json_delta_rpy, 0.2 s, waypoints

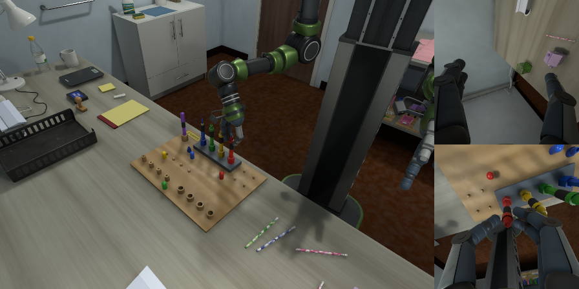R 405 -281 145, 0 -1 -100, -35 -94 1, 21, tips 0 -19 146, 12 18 147, -12 19 147. L 546 222 406, 86 0 -51, -51 0 -86, 126, tips 0 75 145, 12 -74 147, -12 -74 147. Base. Camera 1047 142 775, -60 -46 -65, -60 80 -1

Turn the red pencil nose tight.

{"right": {"position": {"x": -0.1, "y": -0.4, "z": 0.8}, "rotation": {"roll": 0.6, "pitch": 0.0, "yaw": 29.7}, "grip": 0.08, "thumb": {"thumb_x": 0.0, "thumb_y": 6.0, "thumb_z": 0.0}, "index": {"index_x": 0.0, "index_y": -5.0, "index_z": 0.0}, "middle": {"middle_x": 0.0, "middle_y": -7.0, "middle_z": -1.0}}, "left": {"position": {"x": -0.2, "y": 0.2, "z": -0.1}}, "base": {"forward": 0.2, "left": 0.0, "turn_left": 0.0}}
